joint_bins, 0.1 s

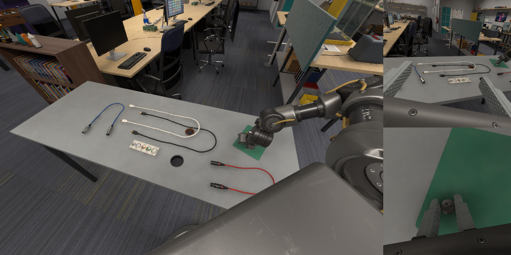R joints 82 70 -123 123 -47 -53 -17, 415 -479 20, 44 -27 -86, -53 -85 0, 24. L joints 4 62 27 94 -68 43 -139, 480 460 321, 52 -85 -7, -85 -51 -13, 110. Torso joints 812. Base. Head -24 49. Camera 122 -32 645, 60 -27 -75, -41 -91 0

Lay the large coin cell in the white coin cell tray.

133 125 129 132 114 129 141 49 128 128 128 127 128 128 128 255 128 128 128 128 128 128
